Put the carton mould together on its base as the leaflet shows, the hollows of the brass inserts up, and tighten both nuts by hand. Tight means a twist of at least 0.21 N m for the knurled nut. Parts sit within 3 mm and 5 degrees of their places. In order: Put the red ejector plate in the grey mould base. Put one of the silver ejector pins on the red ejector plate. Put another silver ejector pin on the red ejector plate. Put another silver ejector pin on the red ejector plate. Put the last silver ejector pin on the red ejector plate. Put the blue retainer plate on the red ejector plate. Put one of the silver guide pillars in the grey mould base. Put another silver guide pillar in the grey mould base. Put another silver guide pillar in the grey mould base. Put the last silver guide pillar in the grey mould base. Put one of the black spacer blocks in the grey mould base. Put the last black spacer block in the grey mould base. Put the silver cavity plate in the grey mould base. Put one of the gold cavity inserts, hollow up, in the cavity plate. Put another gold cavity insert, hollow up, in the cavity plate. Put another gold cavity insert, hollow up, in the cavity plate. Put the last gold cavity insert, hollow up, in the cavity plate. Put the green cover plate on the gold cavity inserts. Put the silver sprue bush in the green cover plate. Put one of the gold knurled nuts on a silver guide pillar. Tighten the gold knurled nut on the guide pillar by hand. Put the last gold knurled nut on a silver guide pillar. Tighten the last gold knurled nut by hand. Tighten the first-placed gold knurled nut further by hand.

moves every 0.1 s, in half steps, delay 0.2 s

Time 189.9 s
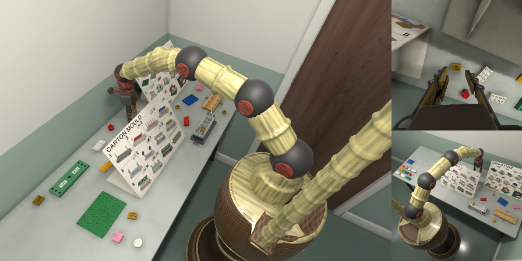C549 R438730465501600500496500400047e510603410

R504504501
hold
hold
hold
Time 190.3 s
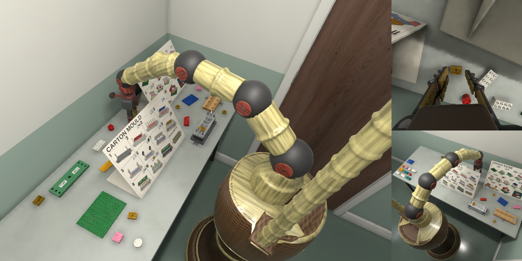C549 R439735465501600500496500400047e509608411

hold
hold
R504496501
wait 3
R504496499500504500500
R504496499500508500500
R504498501500510502500
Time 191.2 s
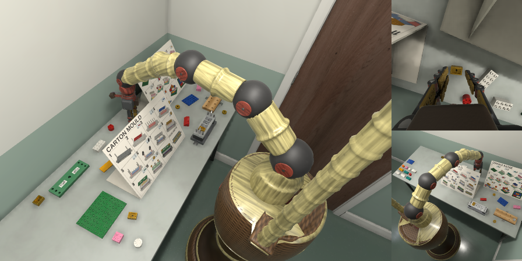C549 R439735465501600500496500400047e509608411

R506498501500512502500
R508500500500516500500
R506504499500520500500
R506516499500514500500
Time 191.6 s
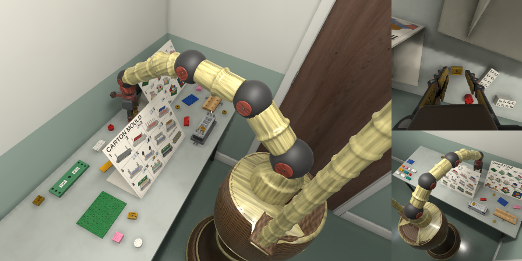C549 R439736465500600500489500401047e509607411

R504522499
R504516499
hold
hold
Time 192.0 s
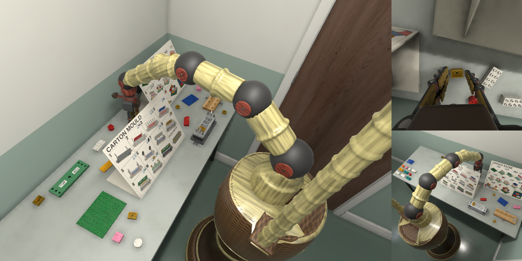C549 R440739465500600500479500402047e509610412

R502496499500500500460
R502498499500500500460
R502498500500500500460
hold
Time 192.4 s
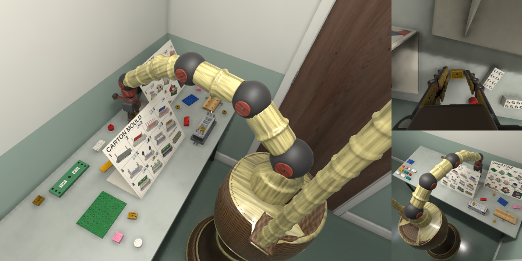C549 R440740465500600500479500402047e509610412

R502494500500500502460
R502494499500500502464
hold
hold
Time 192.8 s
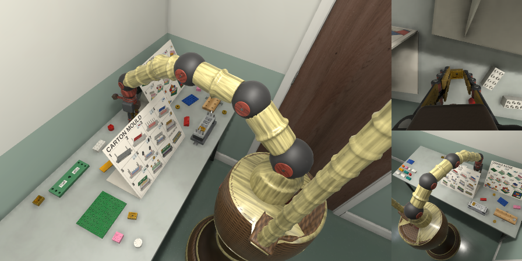C549 R440740465500600500480500402036e509610412

hold
hold
R504472501
R504446501
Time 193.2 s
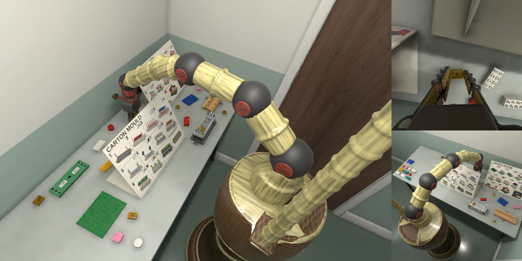C549 R440740465500600500479500402035e509610412

R504412499
R509394496
R513382499500494498500
R516384500500486498500
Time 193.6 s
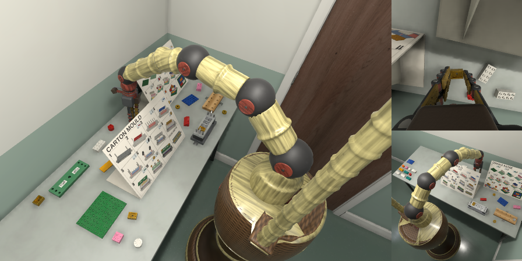C549 R440727465499600500479500402035e511603411

R520384501498478500500
R525384500498474500500
R533386500499472498500
R542388498499470498500
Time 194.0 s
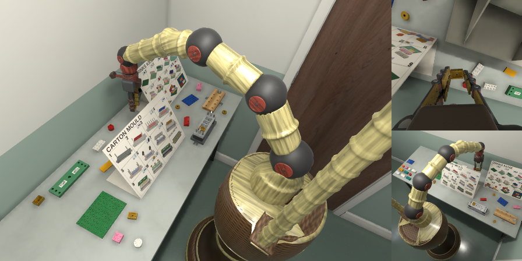C549 R444703465499600500491500400035e517587407

R552394498498470500500
R562400499498472500500
R575408498499472498500
R585418496500470498500
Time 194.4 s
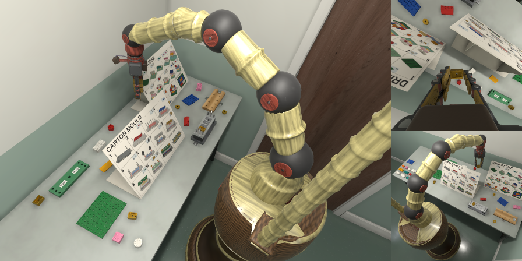C549 R453681465499600500512500401035e527572402

R596432497500470498500
R604446497499472498500
R610464498499472498500
R614478497499470498500
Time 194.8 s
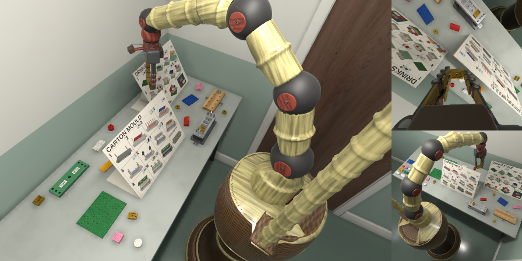C549 R471665464499600501533501406035e541558396

R616492496499470498500
R614502495499472498500
R613516495499472498500
R610528496500472498500
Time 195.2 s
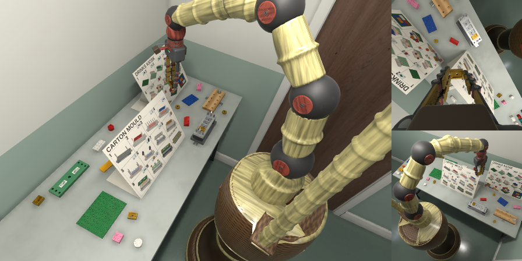C549 R495662464499600500552501415035e555549391

R606542497500470498500
R598554495500470498500
R586570494500472498500
R573582495500472498500
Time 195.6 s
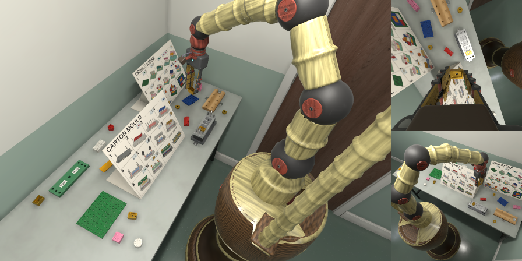C549 R517670463500600500570500428035e565546388

R559592496500472498500
R548598497500472498500
R536604496500474498500
R526606496500480500500
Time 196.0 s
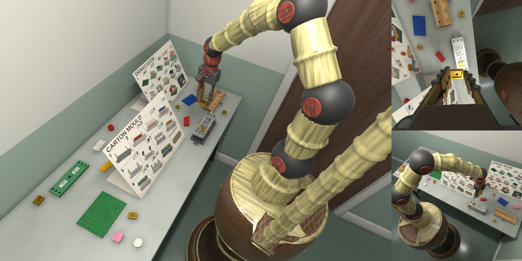C549 R532688463500600499583499444035e568549392

R517606496502488500500
R511598497
R505576495
R501550496
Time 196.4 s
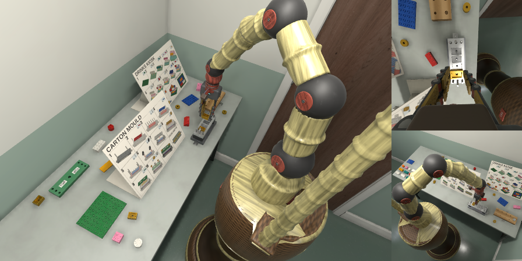C549 R537712463501600499589499455035e565559403

R499524498
hold
R501496496
hold
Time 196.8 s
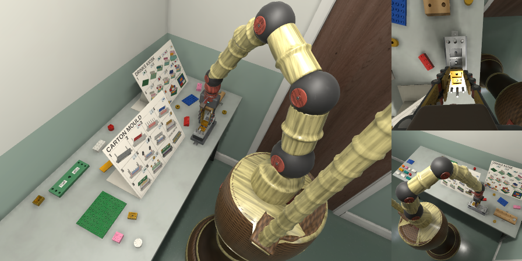C549 R537722463501600500589499455035e562566410

hold
hold
R499496498
R497496495
hold
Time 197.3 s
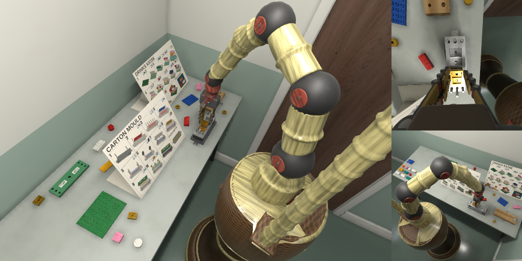C549 R538722463501600500589499455035e562566410

hold
hold
R500500498
R500506498
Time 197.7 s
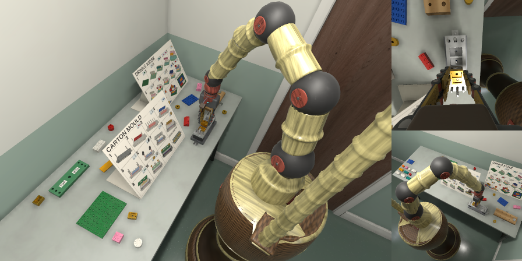C549 R537722462501600500589499455035e562566409

R500506498
R500502498500500500500
R500500498
R500502498
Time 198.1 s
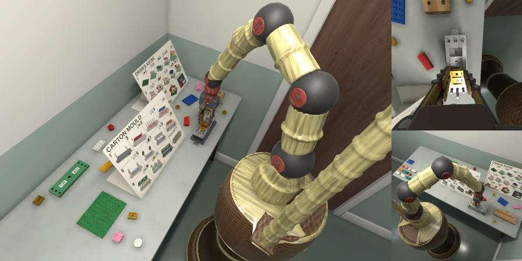C549 R537724463501600500589499455035e561567410

R500502498
R500502498
R501504496
R501506496
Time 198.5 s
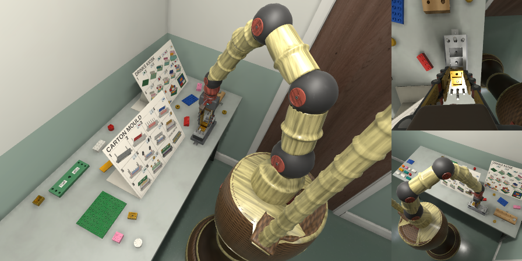C549 R537725463501600500589499455035e561568411

R501506496
R500504498
hold
R500498498
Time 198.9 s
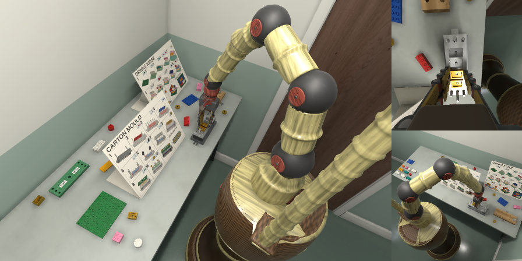C549 R537727463501600500589499455035e561569412

hold
hold
R501498496500500500511
hold
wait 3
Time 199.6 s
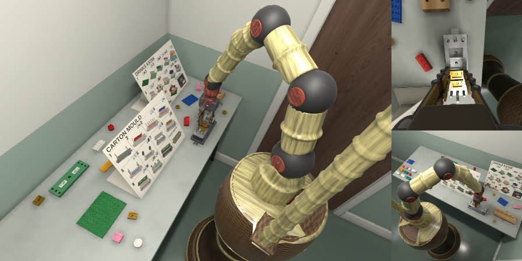C549 R537727463501600500589499455035e561569412

hold
hold
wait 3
R500476498
R499456496
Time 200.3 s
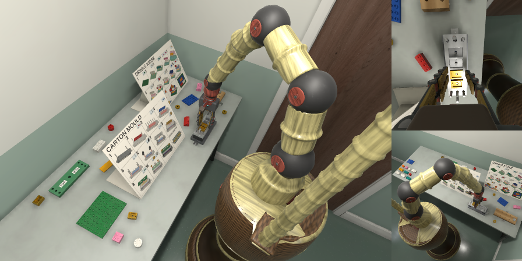C549 R537727462501600499589499455047e561569412

R493454488
R484468471500498500500
R468480447500496500500
R451486424500494500500
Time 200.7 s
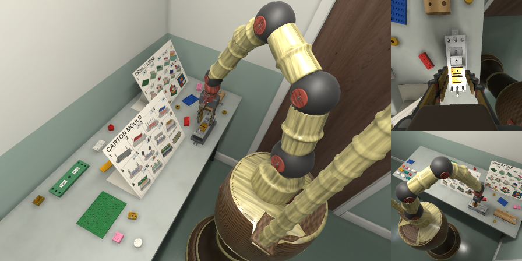C549 R537721462500600500589499455047e562565408

R442490408498492500500
R441492405500490500500
R441494403500490502500
R441494403498492501500
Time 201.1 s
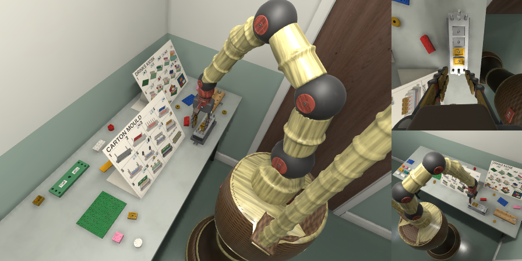C549 R527718447501600500591499459047e558561399

R441496405498492501500
R441498405498492501500
R441496405498492501500
R441496405498492501500
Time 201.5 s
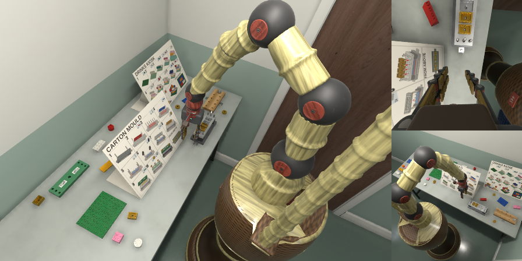C549 R514717427501600501594499465047e552558388

R441498405498492501500
R441498405498492501500
R439498405497492503500
R441498405497492503500
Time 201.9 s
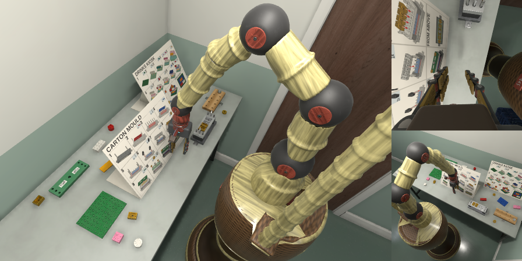C549 R501717407502600501596499471047e545557378

R440500407498492501500
R440502407498492501500
R440506407498492501500
R443508406498492501500
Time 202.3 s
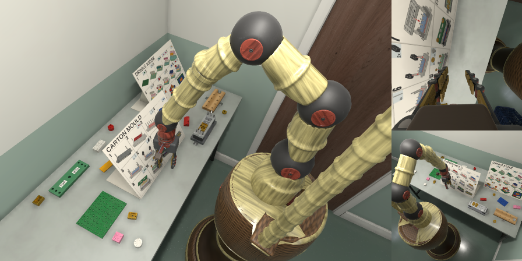C549 R488718386501600501597499477047e538558368

R442510408498492501500
R442514408498490501500
R442520410497490503500
R442528410497492503500
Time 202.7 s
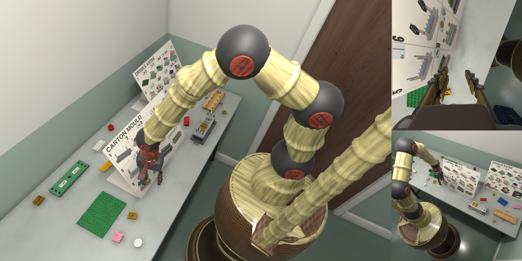C549 R475720366501600501598499483047e530562358

R446540417498492501500
R456550429498494501500
R472552454498496501500
R487544478
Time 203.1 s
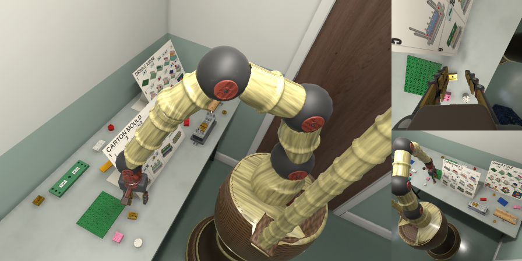C549 R463726347501600501599499489047e520569348

R498526493
R502506500
hold
hold
